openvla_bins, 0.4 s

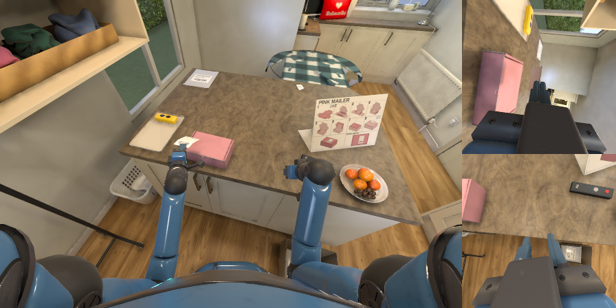R 251 76 691, 0 11 99, 100 0 0, 35. L -216 -32 745, -11 -63 77, 7 -77 -63, 0. Base. Head 0 52. Camera 1686, 0 -62 -78

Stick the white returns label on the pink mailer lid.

128 128 128 128 128 128 95 128 128 128 128 128 128 0 171 156 128 128 128
